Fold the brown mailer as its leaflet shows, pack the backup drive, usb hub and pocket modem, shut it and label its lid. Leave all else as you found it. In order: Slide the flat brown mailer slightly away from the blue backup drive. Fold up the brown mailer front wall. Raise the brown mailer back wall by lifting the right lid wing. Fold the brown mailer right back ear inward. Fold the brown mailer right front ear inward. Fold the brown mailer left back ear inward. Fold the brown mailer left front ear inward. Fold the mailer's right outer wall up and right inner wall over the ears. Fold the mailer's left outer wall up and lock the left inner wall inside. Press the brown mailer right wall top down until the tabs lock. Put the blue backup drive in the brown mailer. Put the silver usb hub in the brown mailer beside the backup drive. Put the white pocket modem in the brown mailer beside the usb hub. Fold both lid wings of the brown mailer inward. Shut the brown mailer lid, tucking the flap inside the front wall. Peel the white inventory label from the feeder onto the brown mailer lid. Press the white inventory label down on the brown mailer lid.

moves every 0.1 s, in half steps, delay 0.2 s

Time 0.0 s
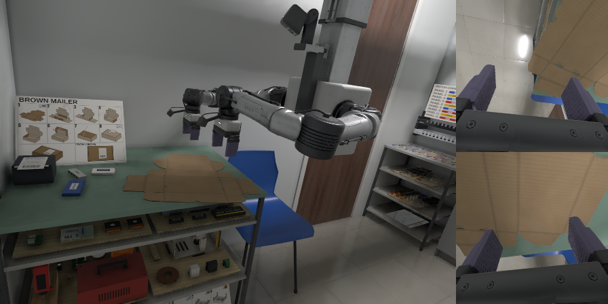C518 R468590559500600500454500589094e492553636 L506574473500600500454500589094e563537414

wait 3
Re500496500 Le500498500
R500502500e502494501 L500502500e500496500
Re502492501 Le502494501
Re502490501 Le501494498
Re502488501 Le501492498
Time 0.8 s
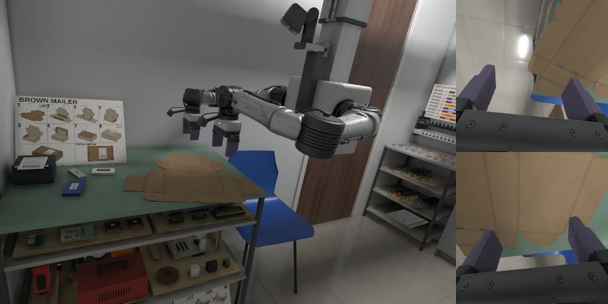C518 R468590559500600500454500589094e492551636 L506574473500600500454500589094e563537414

Re502486501 Le501490498
Re503486500 Le501490498
Re503484500 Le503490500
Re503482500 Le503486500
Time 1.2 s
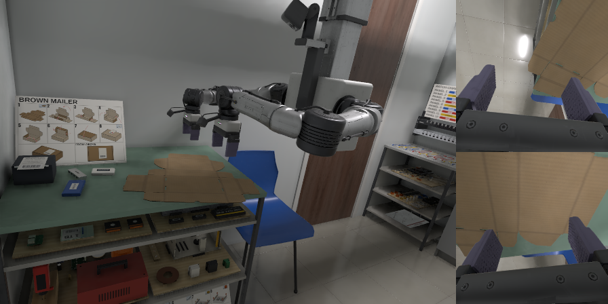C518 R468590559500600500454500589094e492549637 L506574473500600500454500589094e563535414

Re503480500 Le503486500
Re503478500 Le502484501
Re503476500 Le502484501
Re503476500 Le502484501
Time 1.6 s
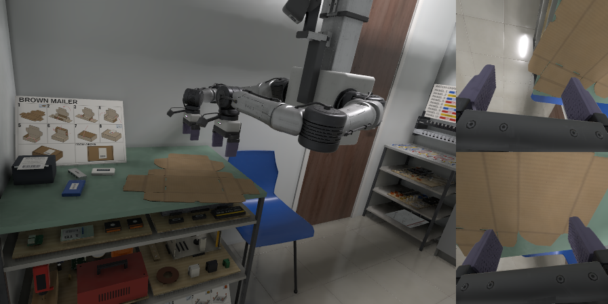C518 R468590559500600500454500589094e493545636 L506574473500600500454500589094e563532414

Re503476500 Le502482501
Re504476498 Le502482501
Re504474498 Le503480502
Re502470497 L500500500e503478502
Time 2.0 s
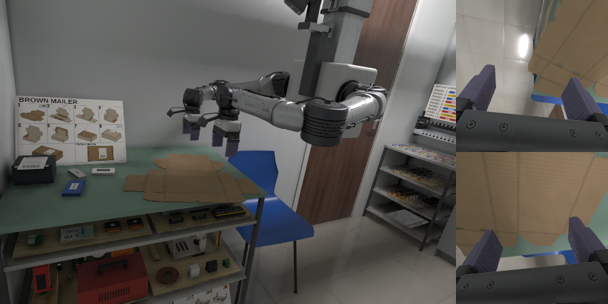C518 R468590559500600500454500589094e493540636 L506574473500600500454500589094e564528414

Re502472497 Le503480502
Re502474497 Le502480504
Re504474495 Le502480504
Re504472495 Le502480504
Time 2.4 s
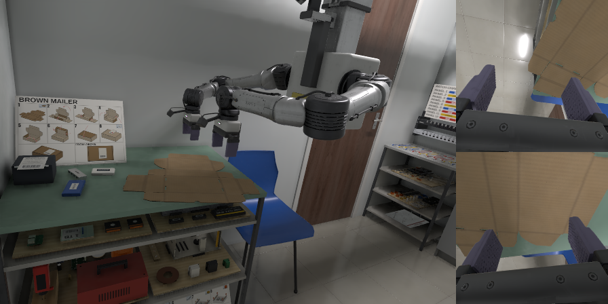C518 R468590559500600500454500589094e494534635 L506575472500600500454500589094e564524415

Re504474495 Le502478504
Re502474494 Le502480504
Re502476494 Le502480504
Re502476494 Le502482504
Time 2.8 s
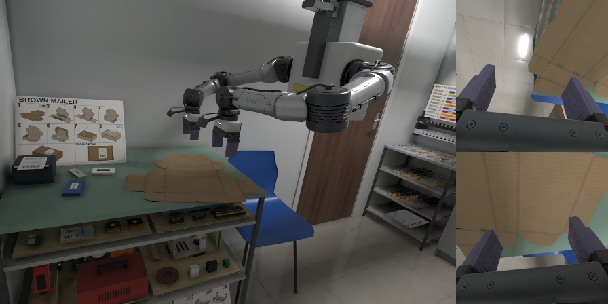C518 R468590559500600500454500589094e495529634 L506575473500600500454500589094e564520416

R500500500e503478492 Le501482506
Re503476492 Le502480507
Re503474492 Le502478507
Re503474492 Le502478507
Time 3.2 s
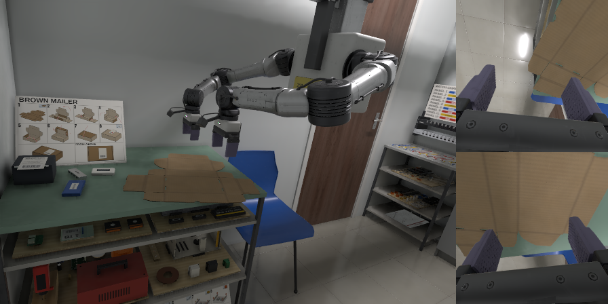C518 R468590559500600500454500589094e495524633 L506574473500600500454500589094e565516417

Re504476491 Le502478507
Re504474491 Le501478508
Re503474490 Le501478508
Re504476491 Le501480508
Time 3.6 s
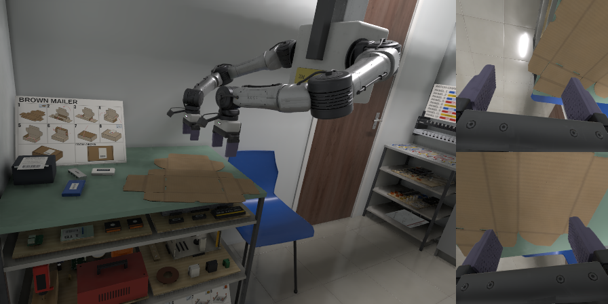C518 R468590559500600500454500589094e496518631 L506574473500600500454500589094e565511419

Re504476491 Le501480508
Re504476488 Le501478508
Re504476488 Le502478511
Re504474488 Le502478511
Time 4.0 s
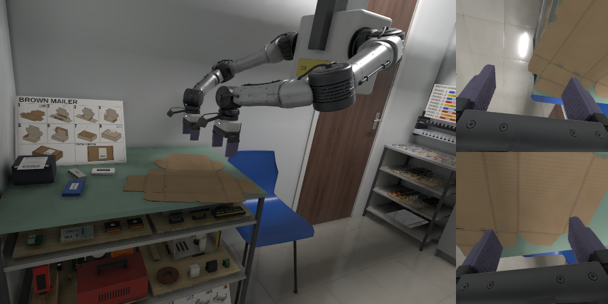C518 R468590559500600500454500589094e497513629 L506575472500600500454500589094e565507420

R500498500e504476488 Le502478511
Re504478488 Le502478511
Re504478488 L500498500e502478511
Re504480488 Le500482510
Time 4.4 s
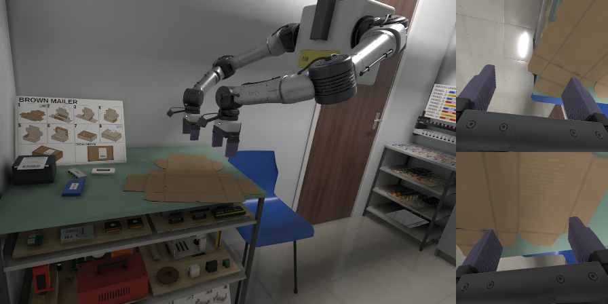C518 R468590559500600500454500589094e498509626 L506575472500600500454500589094e566502423

Re503484490 Le501484508
Re503486492 Le502488507
Re503488492 Le501488506
Re502490494 Le501490506
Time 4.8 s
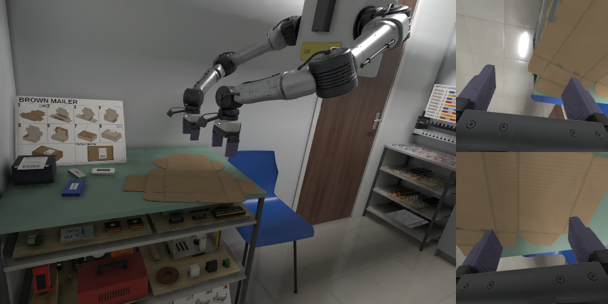C518 R468590559500600500454500589094e498505624 L506574473500600500454500589094e566499425

Re502490494 Le501490506
R500498500 L500498500
R500498500e502494497 Le500494503
Re501496498
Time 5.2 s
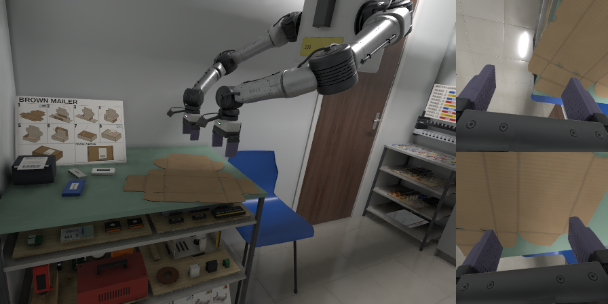C518 R468590559500600500454500589094e499503623 L506574473500600500454500589094e566497426

hold
hold
hold
hold
hold
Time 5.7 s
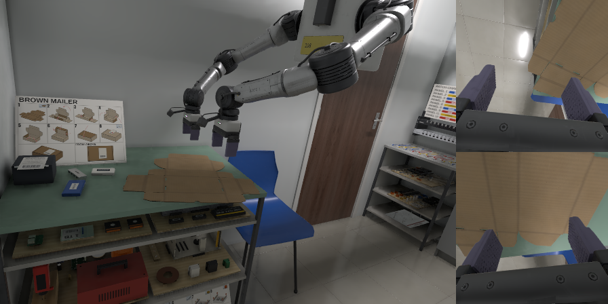C518 R468590559500600500454500589094e499503622 L506574473500600500454500589094e566497426

L503500500
L507504500503504500500
L514512501506508499500
L524522501508514499500e525520494
L534530501510520500500e537530490
L543536500512524501500e547534488
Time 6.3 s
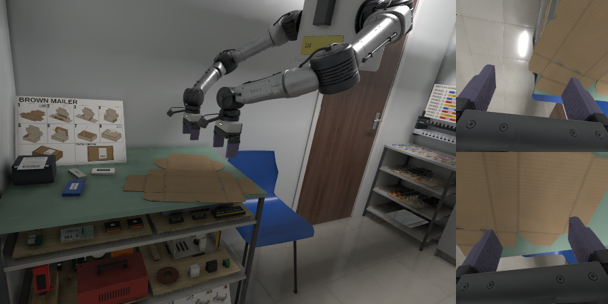C518 R468590559500600500454500589094e499503622 L508576473500600503458498591094e568499425

L551540498514528501500e556538485
L561542495516534502500e565540483
L571548495518538506500e576542482
L578548493518540509500e586540482
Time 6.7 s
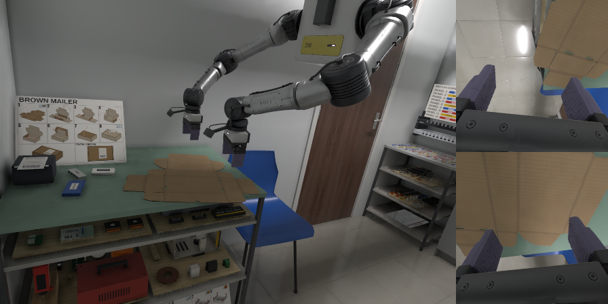C518 R468590559500600500454500589094e499502622 L519585472501599513478488597094e580506422

L586550489517542510500e595540483
L592546487516544512500e601534485
L599544484514544515500e608528486
L603540479511546518500e610520487
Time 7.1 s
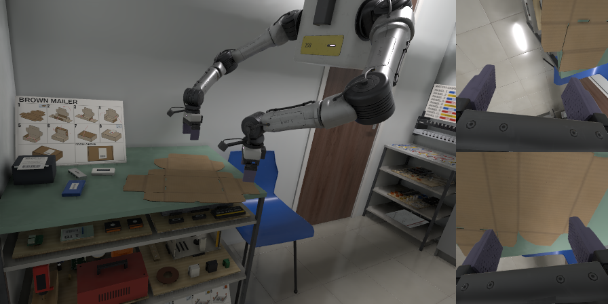C518 R468590559500600500454500589094e499502622 L537595470500597525509475596094e598514419

L606538475508548519500e611512488
L606532472507548520500e610504490
L606524472504548521500e607496490
L604518471502550521500e602486491
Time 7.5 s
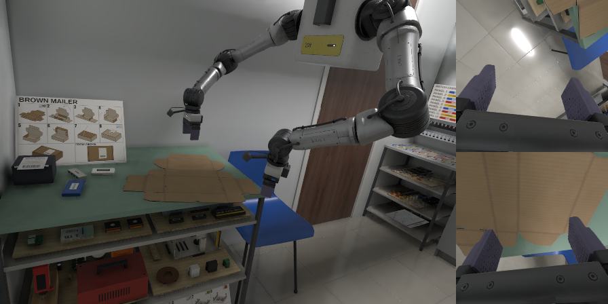C518 R468590559500600500454500589094e499502622 L555602466498595531540472587094e621517417

L601512468499550522500e596480492
L598506469497548520500e590474493
L592502471496546519500e580470493
L582498471494542518500e568466493
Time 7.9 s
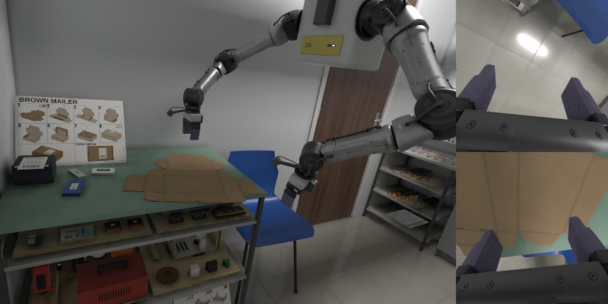C518 R468590559500600500454500589094e499503622 L577605460495594534571480567094e641513415

L572496474494540515500e559466494
L565494476495536514500e549468494
L554492481496532512500e542470494
L543492482496528509500e532474494
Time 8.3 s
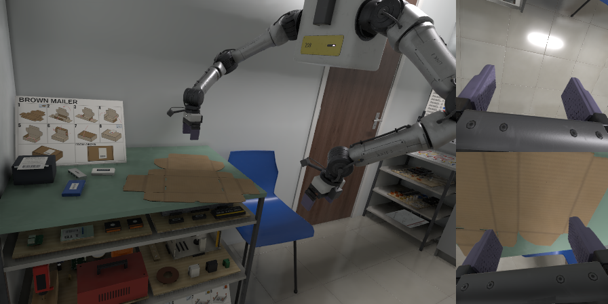C518 R468590559500600500454500589094e499502622 L593604454493595532590492543094e654506413

L532492487497522508500e524480495
L523496492496514505500e517486498
L514498495499508502500e510492500
hold
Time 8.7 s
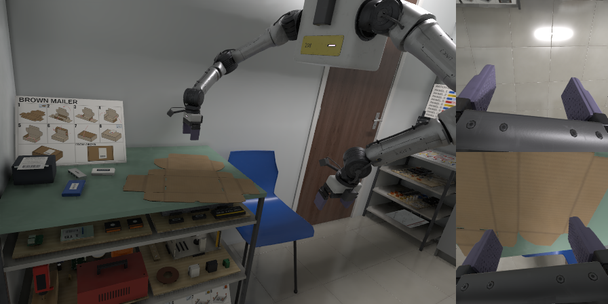C518 R468590559500600500454500589094e499503622 L602603451492595530597500525094e659502412

hold
hold
R554506498499482502500
R606512495496464502500
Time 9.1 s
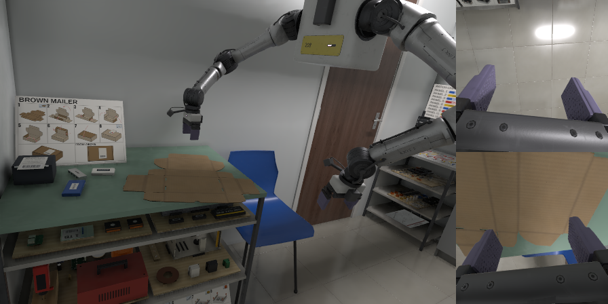C518 R468590559500600500454500589094e499502622 L603603451493595530597500524094e660502413

R639518494494454501500
R635518493494452501500
R630516493496454502500
R632516494496454502500e520518510
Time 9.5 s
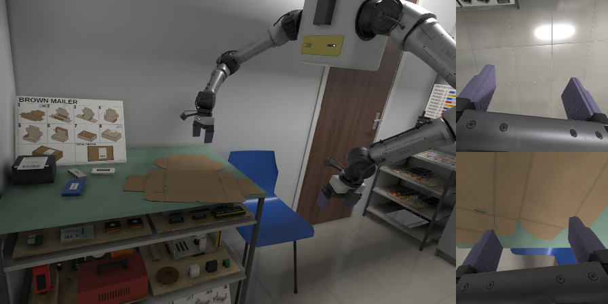C518 R489592558499600497434501575094e504505628 L603603451493595530597500524094e660502413

R633516492494454501500
R633516492494454501500
R633518492496454502500
R635518493496454502500
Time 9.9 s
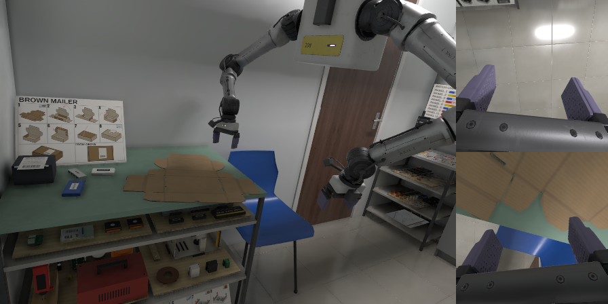C518 R516596556499600494413502549094e509510630 L603603451493595530597500524094e660502413

R632516494494454501500e529540482
R632516494494454501500e531542476
R633516492496454502500e534546471
R635516493496454502500e542548467
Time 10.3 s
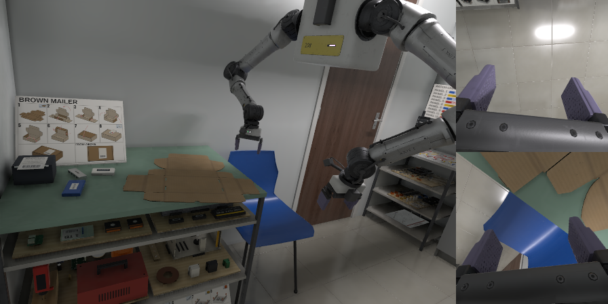C518 R543599555500600490402502517094e515518626 L603603451493595530597500524094e660502413

R635516493494454501500e545550464
R624514495496458502500e546546462
R580508497497472500500
R531504498
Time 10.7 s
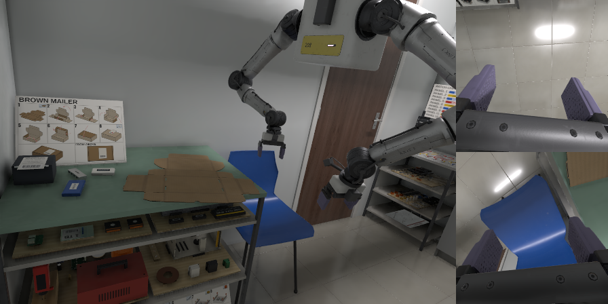C518 R574603553503599487402500481094e524528619 L603603451493595530597500524094e660502413

R499502502
hold
hold
hold
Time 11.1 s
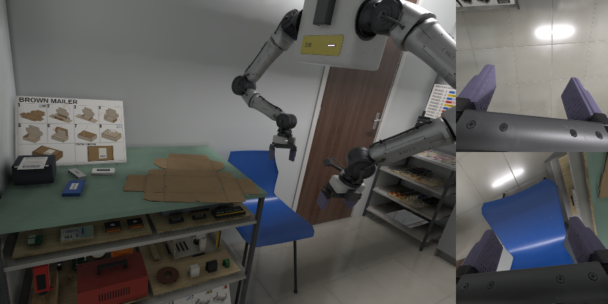C518 R578603553503599487403500476094e526530617 L603603451493595530597500524094e660502413

B500500499
B502500494
B504500487
B507500480
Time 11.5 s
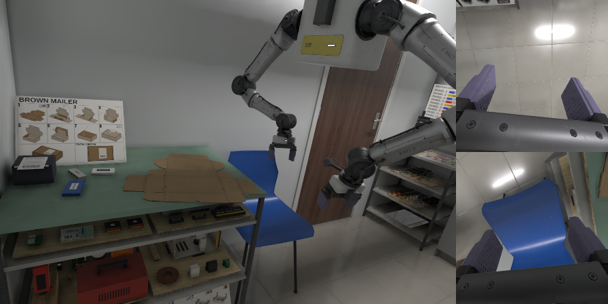C518 R578603553504599487403500477094e526530618 L603603451493595530597500523094e659502412

B510500473
B512500467
B515501460
B517502454
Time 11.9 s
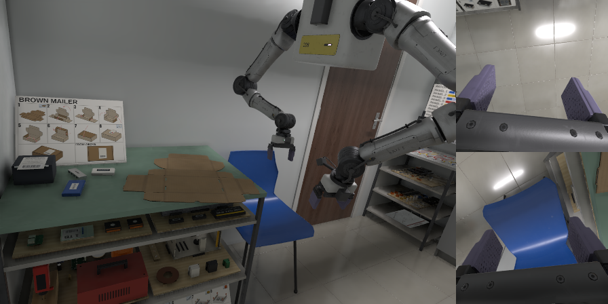C518 R575603554503599486401500484094e528530622 L592603450495595531599500516094e646502407

B520502448
B522503442
B525505437
B528506432
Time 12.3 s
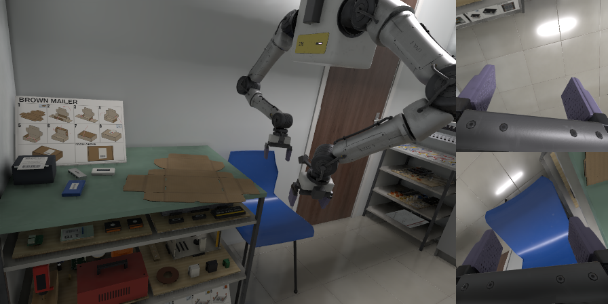C518 R571603554501599486400500498094e534530628 L572603449500595531600500502094e619502399

B530508428
B532511424
B533513421
B534516418
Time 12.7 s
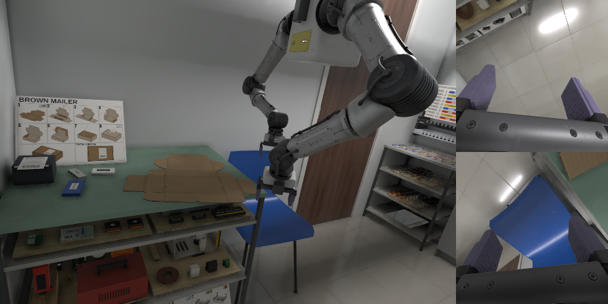C518 R564603553498599486402500519094e543529633 L544603449506595531598500481094e580502391

B535519415
L501498498 B535521413
B535524411
B533527411
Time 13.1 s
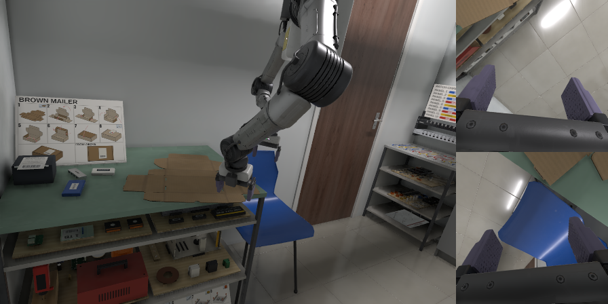C518 R556603550495599487409500542094e555530633 L511603454513595528591500458094e532502389

R501500498 B532529411
B530530411
B527532411
B524533413
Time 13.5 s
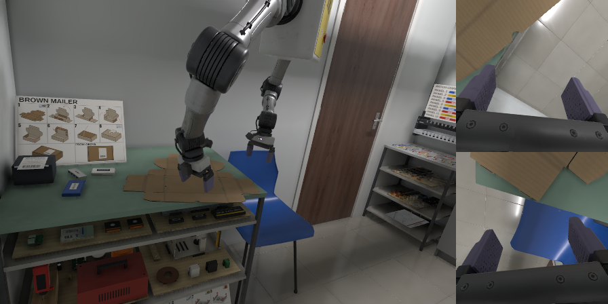C518 R547603545491599489423500564094e568530625 L480603463520595524577500436094e483502395

B521533415
B518532418
B516532421
B513530424
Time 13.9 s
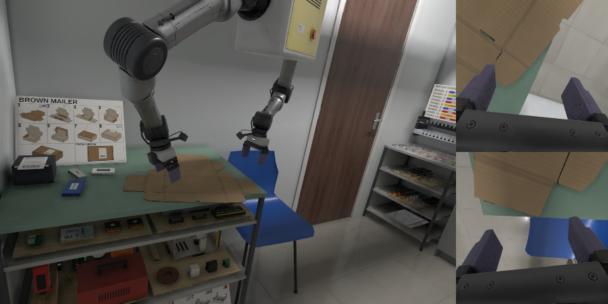C518 R540603537489599492443500582094e580530611 L453603477526595517557500418094e442502409

B510529428
B507526432
B506524438
B504522443
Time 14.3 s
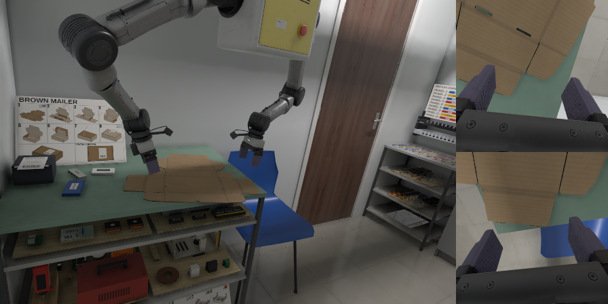C518 R536603532488599494459500591094e589530595 L439602488529595512541500409094e412502426

B503519449
B502516454
B501514461
B500512467
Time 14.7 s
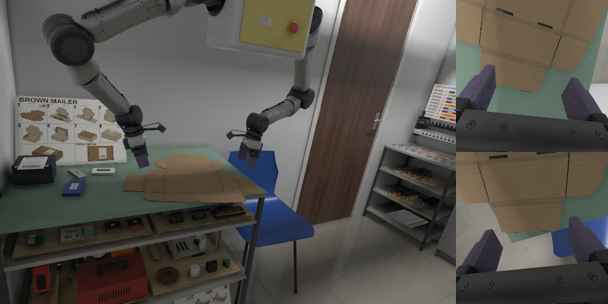C518 R533603527487599496473500596094e595530581 L431602498530595508527500404094e395502441

B500509474
B500506480
B500504487
hold
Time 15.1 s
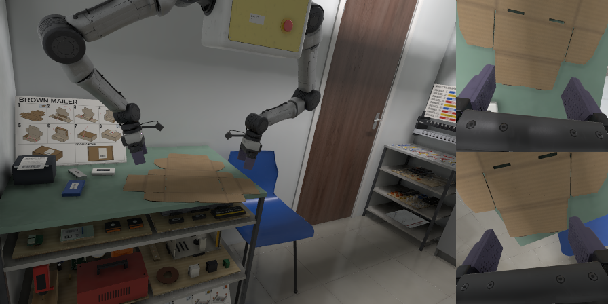C518 R532603524486599497482500598094e598530573 L428602504531595505519500402094e387502449

hold
hold
hold
hold
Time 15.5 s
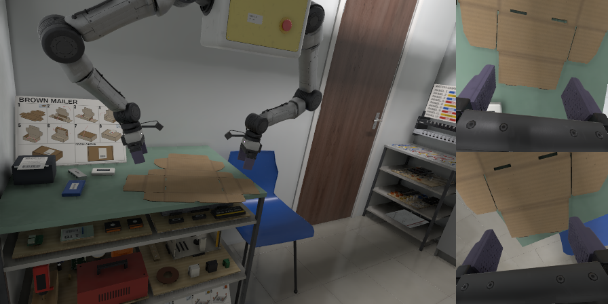C518 R532603524486599497482500598094e599530572 L428602505531595505518500402094e386502450

R497526500 L498524499
R496550502 L497550498
R496562502500498500500 L497564498500498500500
R496562502 L496562499
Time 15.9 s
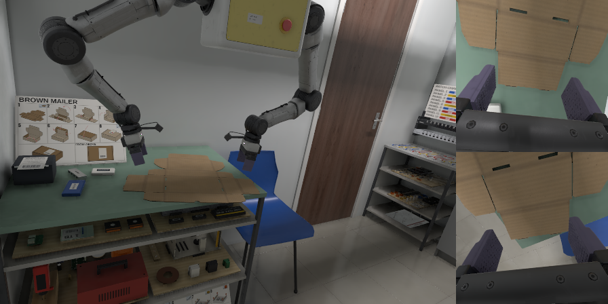C518 R531608524486599497482500598094e597531571 L427607504531595505518500402094e388505451

R494562501 L496562499
R497560500e475514486 L495560496
R497550500 L497550498
R498538503 L497538500
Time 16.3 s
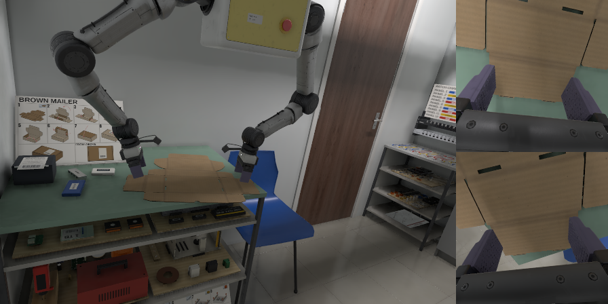C518 R530623524486599497481500598094e593534567 L427622504531595505519499402094e393512454

R499526502 L500526500
R502518501 L501518498
R501512498 L500512500
R498508499 L500508500
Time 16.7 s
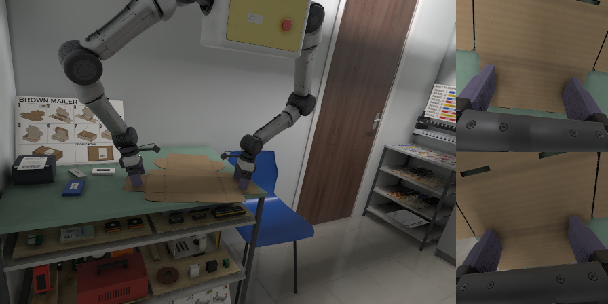C518 R530627524486599497481500598094e591535565 L427627504531595505519500402094e396516456

R498506499 L498506499
R498506499500498500500 L498506499
hold
hold
R505506506499496502500 L506506495500496500500
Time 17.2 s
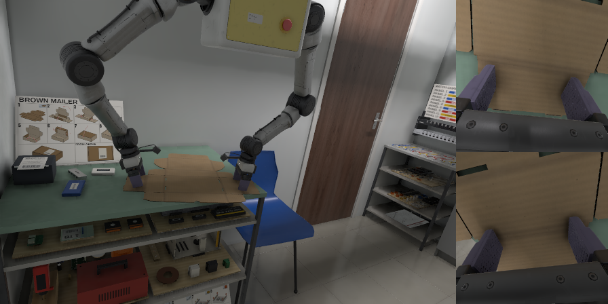C518 R530628524487599498481500598094e590536565 L427627504531595506519500402094e396517457

R510506513499494502500 L514506491500492500500
R517506520500490500500 L525508484500490500500
R524506525500488500500 L534508481500490500500
R527508528500488500500 L540508480500488497500
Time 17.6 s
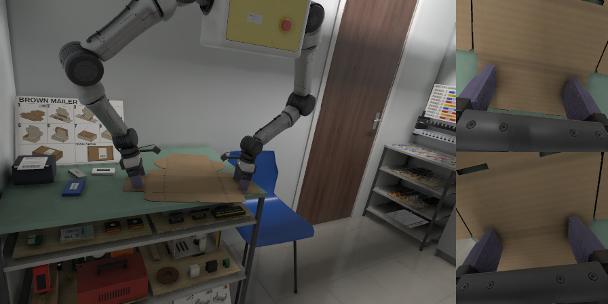C518 R531628526486599497478500597093e591535567 L428627503529595507523500403094e397517455

R527508530500488500500 L542506481500486497500
R527508530501488498500 L544506481500486497500
R527508530501488498500 L543506482501488498500
R524508525501490498500 L535506486501490498500
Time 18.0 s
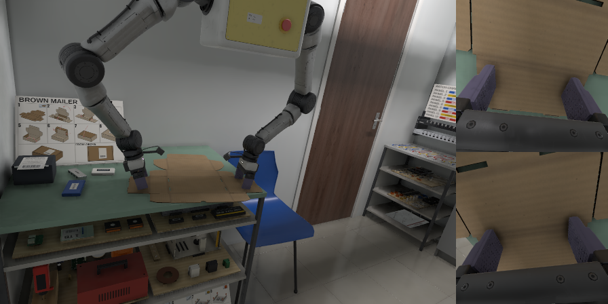C518 R534628530486599496470500596094e593532571 L433627499529595509530500404094e400518450

R520508523500492500500 L532506487500492497500
R517508518 L523506492
hold
hold
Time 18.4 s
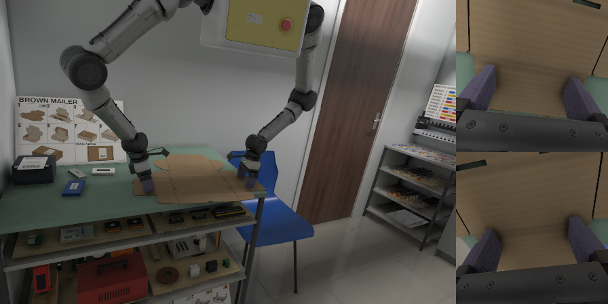C518 R537628534486599495464500593094e594530574 L438627497528595511535500406094e403519447

hold
R509492504501500498500 L508490499
R508472503e508488516 L513470502
R499434494e516480522 L526448519500500500500
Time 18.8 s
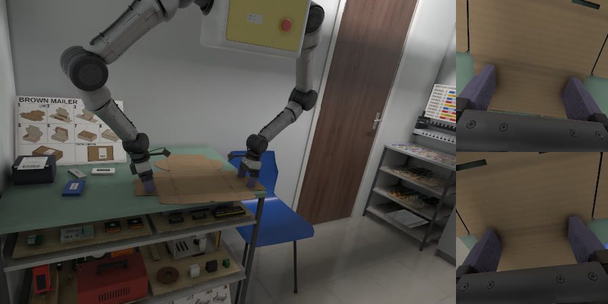C518 R538627535487599495464500593094e595530574 L439627497529595511536500407094e403518447

R486408482504500501493e520480517 L544440538499500504500
R476424449513502500500e499510482 L573460559498502506500
R463460415521504498487e467546443 L595488571498502506500
R452486394526504499500 L597504577497502508500
